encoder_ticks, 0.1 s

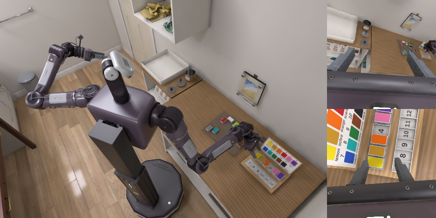R joints -14 29 31 87 7 -84 -106, 300 -674 87, -16 -52 -84, -95 30 0, 54. L joints 87 121 -56 121 -53 54 -78, 371 367 542, 57 -66 -48, -56 -75 36, 110. Torso joints 809. Base. Camera -377 -484 1260, 53 34 -78, 41 -90 -11
1888,2378,2402,3043,2125,1093,845,54,3042,3428,1406,3422,1440,2665,1164,110,809,0,0,2048

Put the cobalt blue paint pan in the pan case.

1863,2372,2324,3121,2134,1065,883,54,3042,3428,1405,3422,1440,2665,1164,110,809,0,0,2048
